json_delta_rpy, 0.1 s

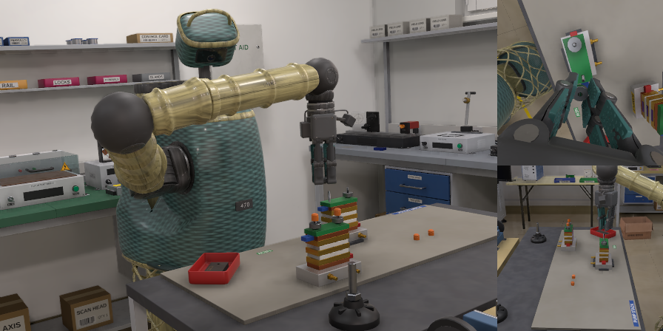R 534 -12 175, -1 1 -100, 81 -59 -1, 18. Camera 1482 -972 410, -78 61 -15, 62 78 -6

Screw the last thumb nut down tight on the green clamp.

{"arm": {"position": {"x": 3.2, "y": 3.1, "z": -5.1}, "grip": 0.00}}
